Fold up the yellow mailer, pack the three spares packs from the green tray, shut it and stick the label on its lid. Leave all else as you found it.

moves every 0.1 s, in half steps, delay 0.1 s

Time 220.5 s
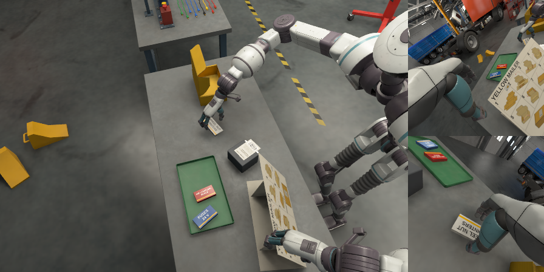C554 R487828508500600500415500447080t521508654i530608654m506609654e590746597 L546747311484598508588518455090t521497653i530387655m506387654e684726275

R500528500
R500518500
hold
hold
hold
hold
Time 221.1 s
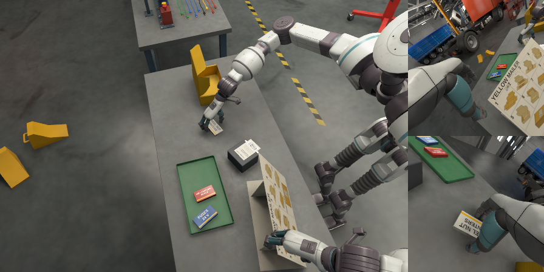C554 R487833508500600500415500447080t521508654i530608654m506609654e590748596 L546747311484598508588518455090t521497653i530387655m506387654e684726275

Ri500497501m500498501
Rt500504500i500494501m500495501
Ri500494500m500495500
Ri500496500m500495500
Rt500503500i500495500m500495500
Rt500503500i500495500m500495500
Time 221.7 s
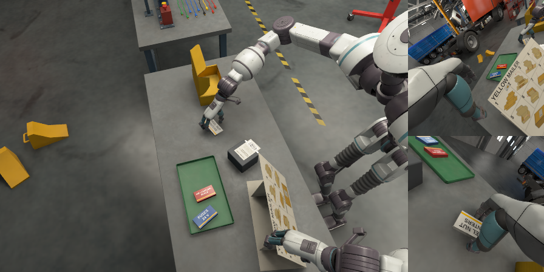C554 R487833508500600500415500447070t522512654i530601655m506602655e590748596 L546747311484598508588518455090t521497653i530387655m506387654e684726275

Rt500504500i500495500m500495500
Rt500504500i500495500m500494500
Rt500504500i500495500m500494500
Rt500504500i500495500m500494500
Rt499500500i500494500m500494500
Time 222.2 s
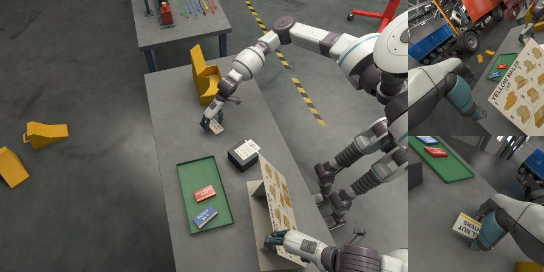C554 R487833508500600500415500447056t522517654i530593655m506594655e590748596 L546747311484598508588518455090t521497653i530387655m506387654e684726275

Rt500506499i500496499m500498499
Rt501521497i500489498m500495498
Rt503535493i499482496m500491497
Rt503536492i499479495m500489497
Rt503537491i499476494m500486496
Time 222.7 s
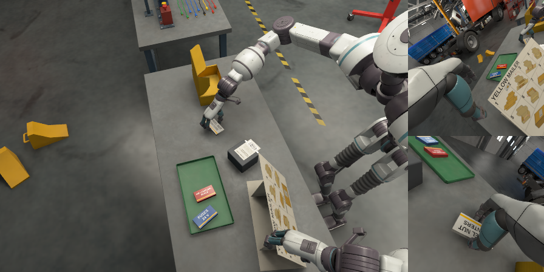C554 R487833508500600500415500447051t522520653i529591655m505592654e590748596 L546747311484598508588518455090t521497653i530387655m506387654e684726275

hold
Rm501486496
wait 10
R500496500
R500474500t501536491
R502446500
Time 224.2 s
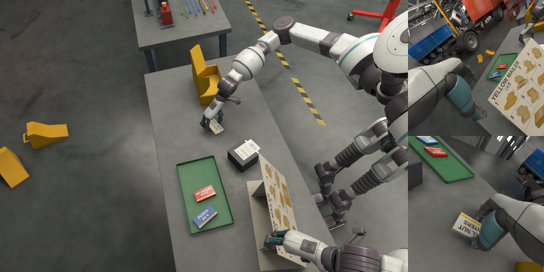C554 R487832508500600500415500447051t522520653i529591655m506592654e590748596 L546747311484598508588518455090t521497653i530387655m506387654e684726275

R512420506
R526412515
R539410535500498500500
R551418555500496500500
R558442585500496498500
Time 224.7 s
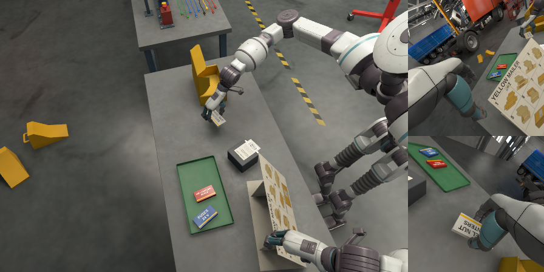C554 R493812512499600500416499446051t521520653i529591655m506592654e599737604 L546747311484598508588518455090t521497653i530387655m506387654e684726275

R560468607
R560486619500498498500
R558488621498496498500
R546492623
R528496627500498498500
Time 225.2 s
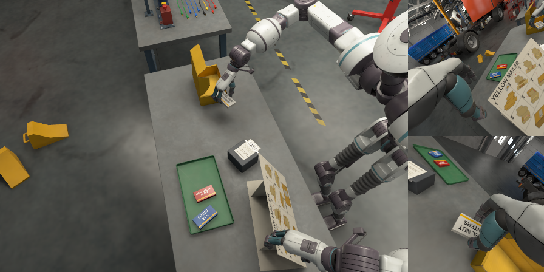C554 R507805536499600500417500444051t521520653i529591655m506592654e618723613 L546747311484598508588518455090t521497653i530387655m506387654e684726275

R501502628500498498500
R479506628500498500500e524492506
R462510611500498500500
R452510591500498500500
R445512571
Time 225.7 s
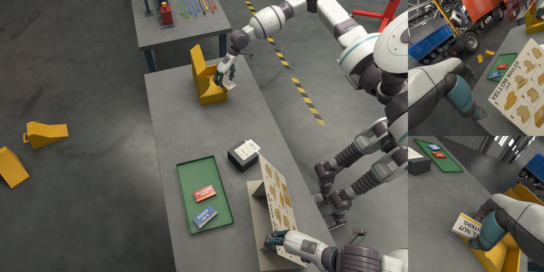C554 R506805567499600499418499443051t521520653i529591655m506592654e628716615 L546747311484598508588518455090t521497653i530387655m506387654e684726275

R437510559502498498500
R433510553502498500500
R437510547
R459508531
hold
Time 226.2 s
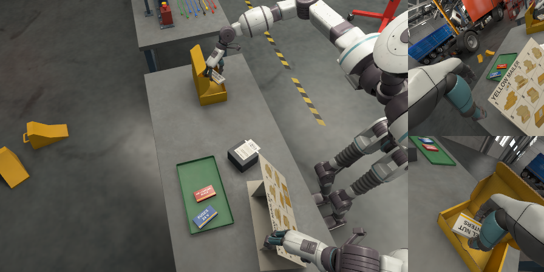C554 R491808583500600499419500441051t521520653i529591655m506592654e617724612 L546747311484598508588518455090t521497653i530387655m506387654e684726275

hold
hold
hold
hold
R482522498
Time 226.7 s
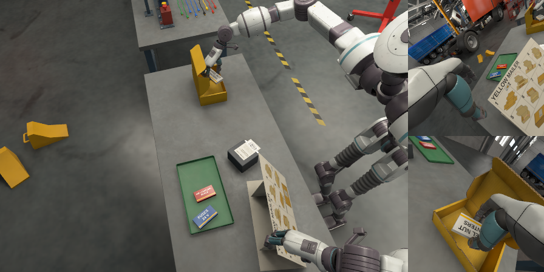C554 R489808585500600500419500441051t521520653i529591655m506592654e615725612 L546747311484598508588518455090t521497653i530387655m506387654e684726275

R468542497500498500500
R472564495
R486572498
R498576500
R502570500
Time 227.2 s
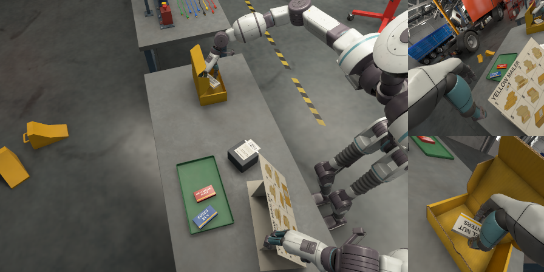C554 R484820584500600500420500440051t521520653i529591655m506592654e609730609 L546747311484598508588518455090t521497653i530387655m506387654e684726275

R502554500
R502536498
R500516500
hold
hold
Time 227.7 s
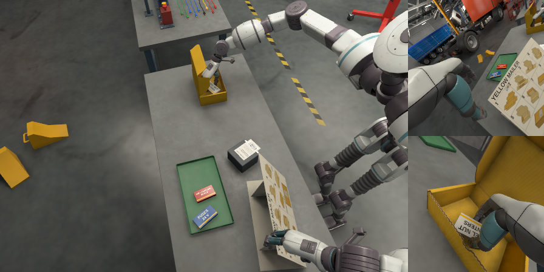C554 R484832584500600500420500440051t521520653i529591655m506592654e606735607 L546747311484598508588518455090t521497653i530387655m506387654e684726275

hold
Rt502527495i500482496m500490498
Rt501509499i500494499m500496499
Rt500499500i500501500m501500500
Rm500501500
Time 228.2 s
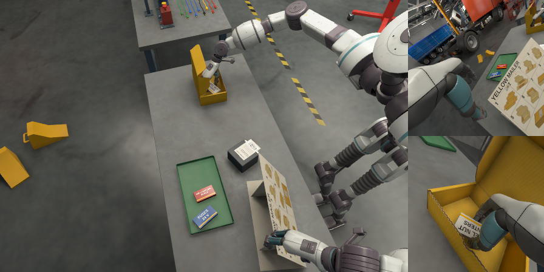C554 R484832584500600500420500440053t521518653i529591655m505592655e606735607 L546747311484598508588518455090t521497653i530387655m506387654e684726275

Ri500501500
Rt500501500m500501500
Rt500498500i500503500m500503500
Rt500496500i500508500m500507500
Rt500495500i500509500m500507500
Rt500499500i500505500
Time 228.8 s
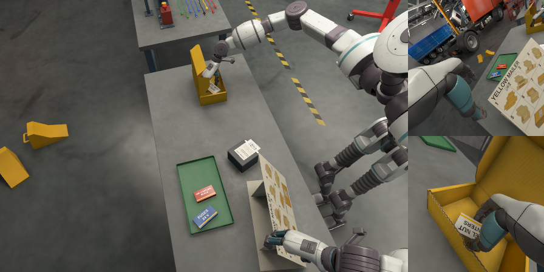C554 R484832584500600500420500440064t521514653i529598655m505599655e606735607 L546747311484598508588518455090t521497653i530387655m506387654e684726275

hold
Rt500502500
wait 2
R500498500
R500490500
R500480500
R500464500
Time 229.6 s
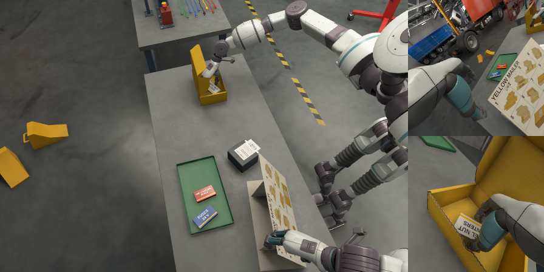C554 R484830584500600500420500440066t521515653i529601655m506601655e607735608 L546747311484598508588518455090t521497653i530387655m506387654e684726275

R500450502
R500426502
R500416500
R500438500
R500476500
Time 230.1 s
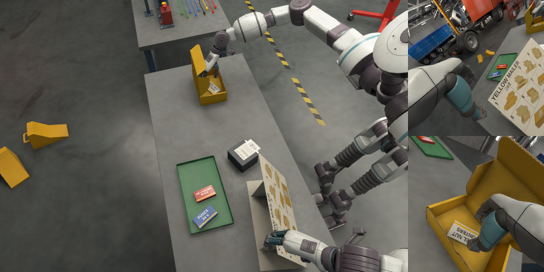C554 R484814584499600500420500441066t521515653i529601655m506601655e610730610 L546747311484598508588518455090t521497653i530387655m506387654e684726275

hold
R498502500
R506498498t500498500i500502500m500502500
R540476493500496500500t500495500i500505500m500505500
R578456486500492502500t500494500i500506500m500506500
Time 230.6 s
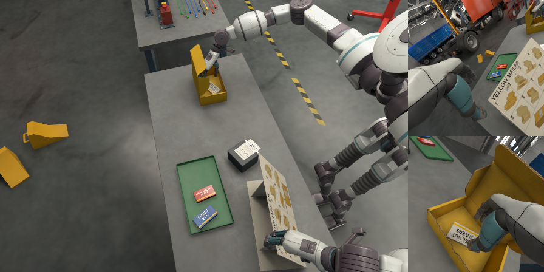C554 R485813584500600500420500440068t521514653i529602655m506603655e611729610 L546747311484598508588518455090t521497653i530387655m506387654e684726275

R599454458500484502500
R599472428500476502500
R580486400500472502500
R556492385498472502500e516492504
R538496375498472502500e496510502
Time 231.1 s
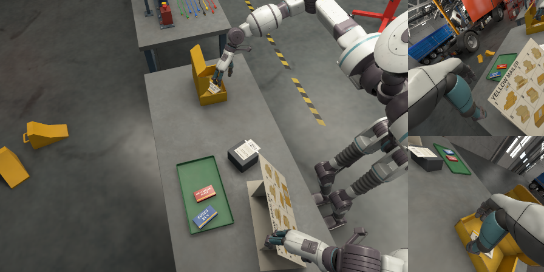C554 R508805565497600501433498426078t521509653i529607655m506608655e627716615 L546747311484598508588518455090t521497653i530387655m506387654e684726275

R525496372498470502500
R492492376500470502500
R460500383500472502500
R432502387498472502500
R426502389498472502500
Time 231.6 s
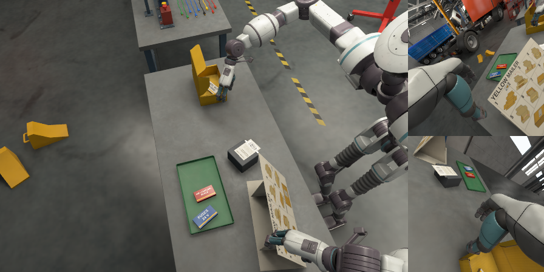C554 R504804534494600500454497411078t521509653i529607655m506608655e612727610 L546747311484598508588518455090t521497653i530387655m506387654e684726275

R442502383500472504500
R460498375500474504500e409546448
R477500372500474504500e415538446
R483498368500472506500e417536442
R487502368500472504500e421538438
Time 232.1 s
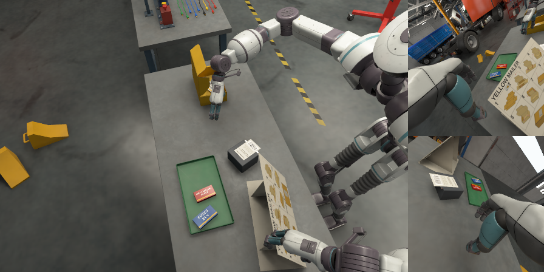C554 R493804503492600498477496403078t521509653i529607655m506608655e588739597 L546747311484598508588517455090t521497653i530387655m506387654e684726275

R485502368500474504500e421536432
R485500370500474504500e419534424
R487502368500472504500e422532418
R487502368500472504500e422528412
R485500368500472504500e426524407
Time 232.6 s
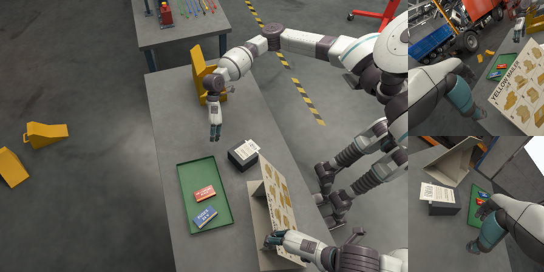C554 R489805472490599496499496400078t521509653i529607655m506608655e572747582 L546747311484598508588517455090t521497653i530387655m506387654e683726275

R485502368500474504500e428524401
R485500368500474506500e432520397
R487504370500472504500e436518391
R485500370500472504500e440512385
R485498368500474504500e446508377
